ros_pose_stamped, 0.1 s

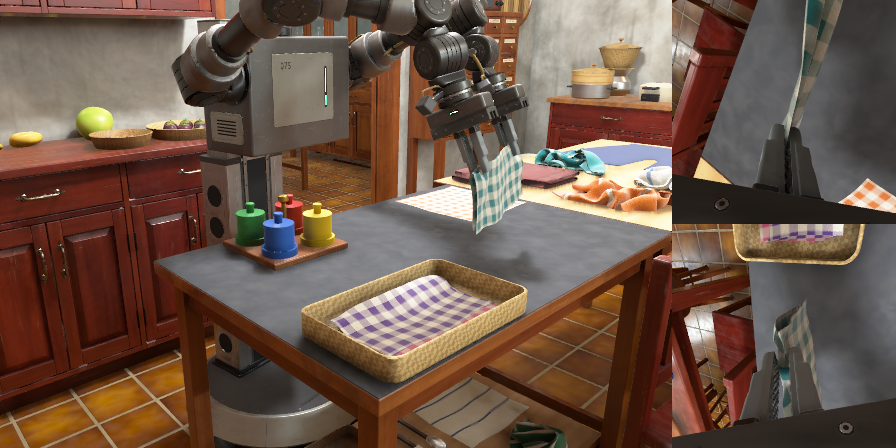R 673 -122 203, 40 5 -92, -91 -11 -40, 11. L 650 64 204, 40 5 -92, -91 -11 -40, 2. Base. Camera 1131 -1051 418, -62 72 -30, 76 65 -1
right_pose: {position: {x: 0.6727, y: -0.1217, z: 0.2026}, orientation: {x: -0.731, y: 0.651, z: -0.135, w: 0.154}}
right_gripper: {position: 0.0109}
left_pose: {position: {x: 0.6503, y: 0.0643, z: 0.2040}, orientation: {x: -0.732, y: 0.649, z: -0.136, w: 0.155}}
left_gripper: {position: 0.0024}
base: {forward: 0.0000, left: 0.0000, turn_left: 0.000}

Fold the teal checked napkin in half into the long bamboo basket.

right_pose: {position: {x: 0.6749, y: -0.1222, z: 0.2030}, orientation: {x: -0.731, y: 0.651, z: -0.136, w: 0.155}}
right_gripper: {position: 0.0077}
left_pose: {position: {x: 0.6523, y: 0.0632, z: 0.2040}, orientation: {x: -0.732, y: 0.649, z: -0.137, w: 0.155}}
left_gripper: {position: 0.0046}
